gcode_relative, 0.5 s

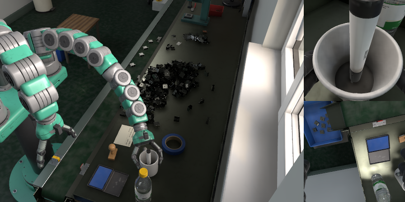R 585 -359 307, 0 0 -100, 13 99 0, 126, tips 0 -75 146, 12 74 147, -12 74 147. L 848 -154 70, 54 -63 -56, -78 -63 -4, 68, tips 0 46 145, 12 -38 146, -12 -41 146. Camera 1072 -780 1072, -25 68 -69, 93 36 2

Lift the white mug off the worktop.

T1 G91 G1 X-0.1 Y-0.1 Z0.0
T2 G91 G1 X-14.9 Y15.2 Z17.3 A13.7 B2.3 C-12.1 S53.1
